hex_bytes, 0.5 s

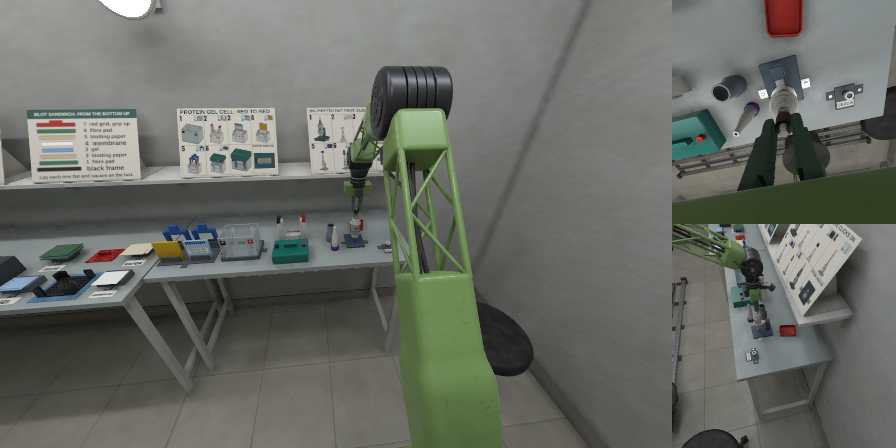R 91 475 893, 0 100 0, 99 0 11, 19. Base. Camera 1447, 0 52 86, 100 0 0

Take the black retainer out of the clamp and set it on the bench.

7E97F964D800800800DC2800800800
